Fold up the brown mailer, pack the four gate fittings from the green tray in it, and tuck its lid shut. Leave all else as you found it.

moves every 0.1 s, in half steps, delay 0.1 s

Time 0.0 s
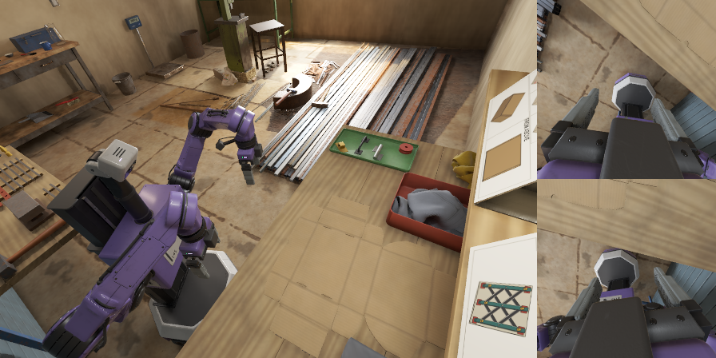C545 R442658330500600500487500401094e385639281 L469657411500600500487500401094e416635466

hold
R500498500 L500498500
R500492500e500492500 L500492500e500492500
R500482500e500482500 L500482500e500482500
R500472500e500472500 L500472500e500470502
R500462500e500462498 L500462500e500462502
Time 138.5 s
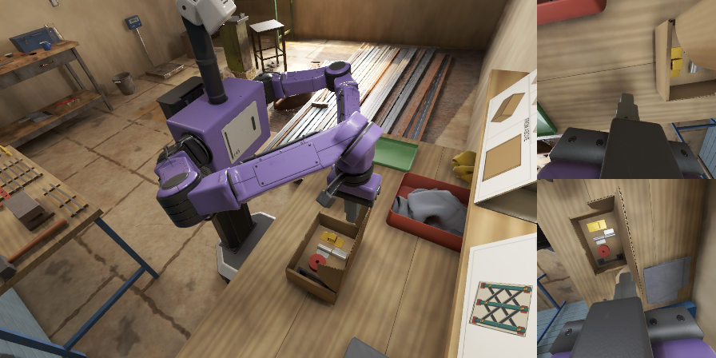C545 R539625332509599495582490444000e451591328 L548673397500600500421500439000e554608480

R557558473 L500500500
R507552496498500498500
R473538516500500500500
R444520533503500505500
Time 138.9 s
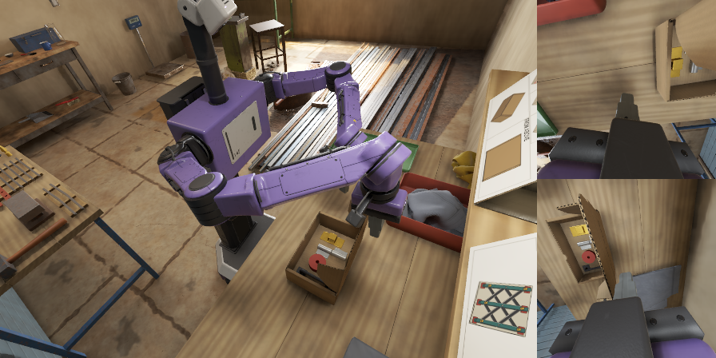C545 R549634328511599493584488447000e461596332 L548673397500600500421500439000e554608480

R426510546507500511500
R412502555510500516500e447490473
R405500561510500518500e448486477
R407498560509500514500e446490478
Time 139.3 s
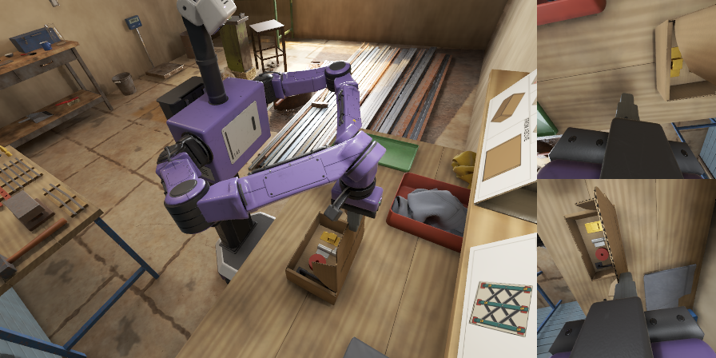C545 R539636334507600496584492447000e453595327 L548673397500600500421500439000e554608480

R414496555e444490480
R430496545
R448496532
R466500522
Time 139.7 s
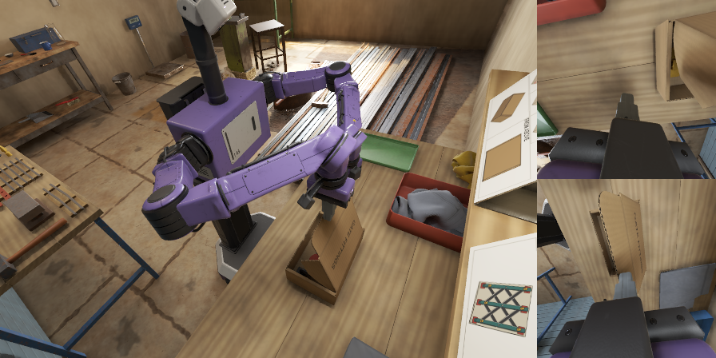C545 R524635344501600499584499446000e444594323 L548673397500600500421500439000e554608480

hold
R491504506
R498508500
R503514497
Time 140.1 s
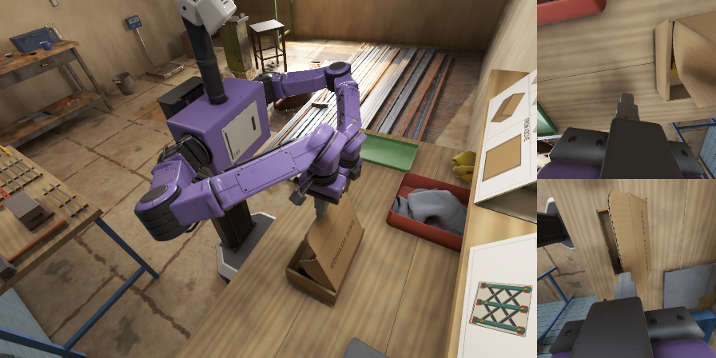C545 R521635346501600500584499446000e441593322 L548673397500600500421500439000e554608480

R509522494
R514532491
R521546485
R527558482
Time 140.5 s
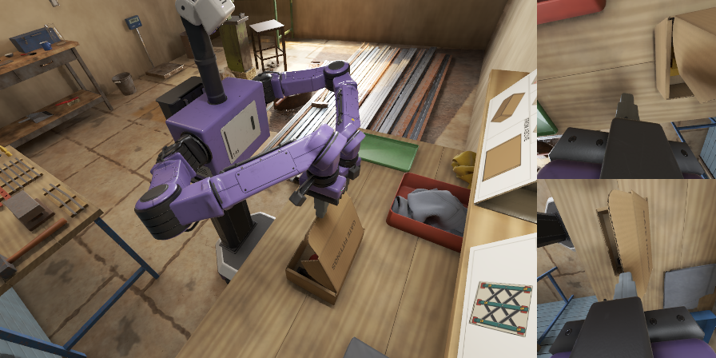C545 R521636346500600500584499446000e441594323 L547673397500600499421500439000e554608480

R529566481
R525562484e515534494
R516554488e511532493
R509540494e507526494
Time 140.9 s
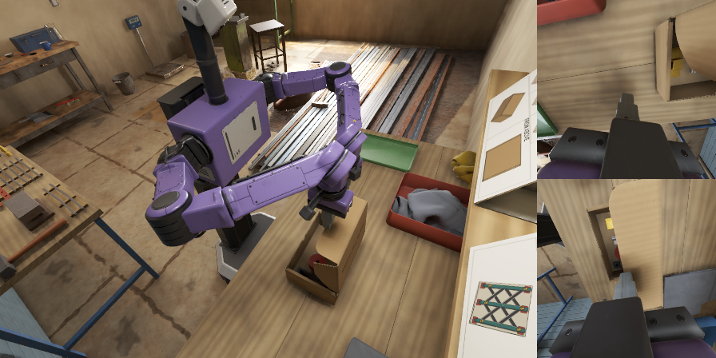C545 R525645343500600500584501446000e444597322 L548674397500600500421500439000e554608480

R507530494
hold
R505504497
R502472498
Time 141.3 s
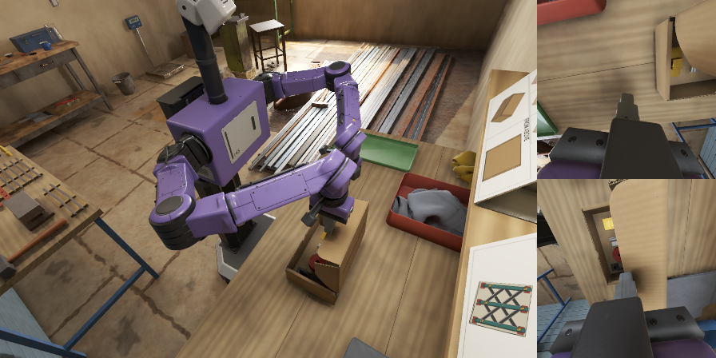C545 R526650343500600500584500446000e445601321 L548673397500600500421500439000e554608480

R500440498500500500510
R511418493500500500507
R523414484500500500540e523462521
R538432477e536476525
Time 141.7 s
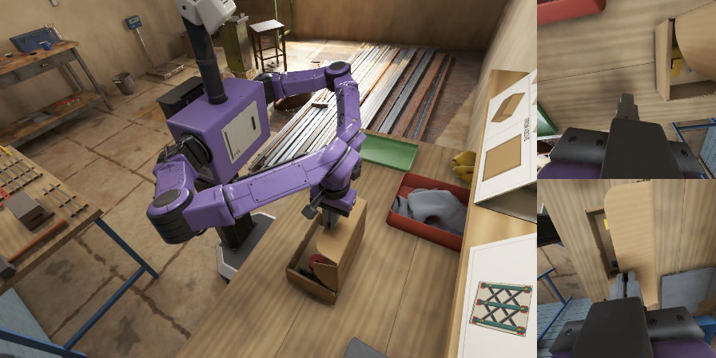C545 R527641342500600500584500446004e445597323 L548673397500600500421500439000e554608480

R545458473
R540480477
R530490481
hold
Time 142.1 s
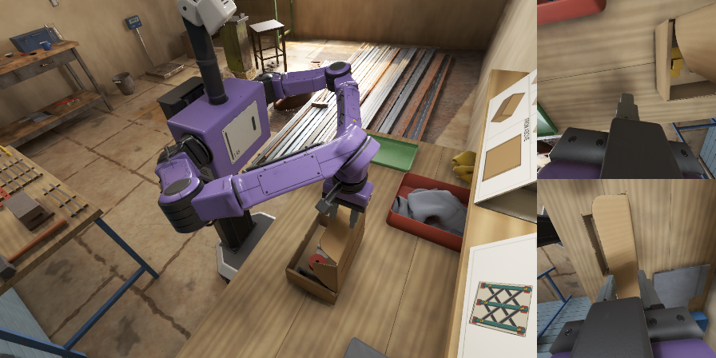C545 R533634338500600501584500446040e451594326 L548673397500600500421500439000e554608480

R509498494
hold
hold
hold
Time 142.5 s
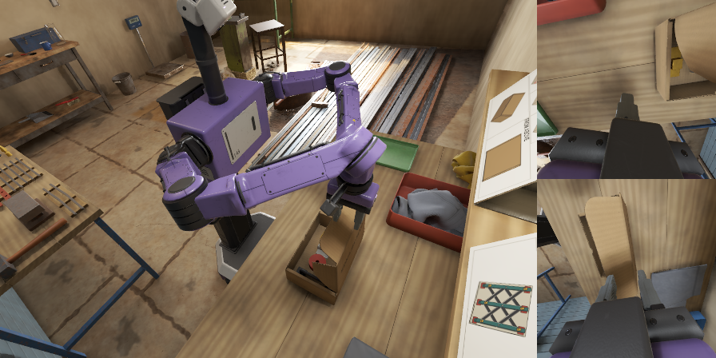C545 R535633337500600500584500446040e453594327 L548673397500600500421500439000e554608480

hold
hold
hold
L498500500
L496498501
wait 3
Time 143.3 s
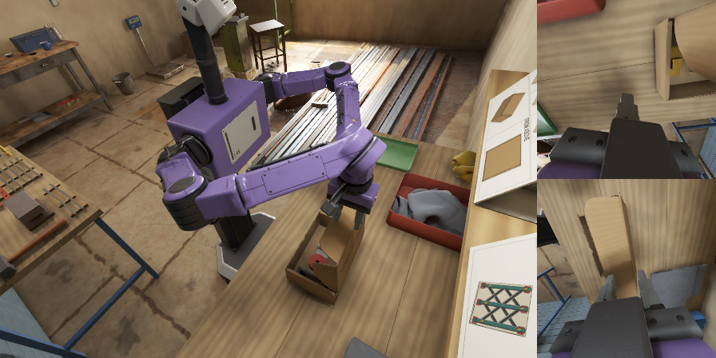C545 R535633337500600500584500446040e453594327 L547673397500600500421500439000e554608480

hold
R509526494498500500530
R518554488498500500535
R514574491
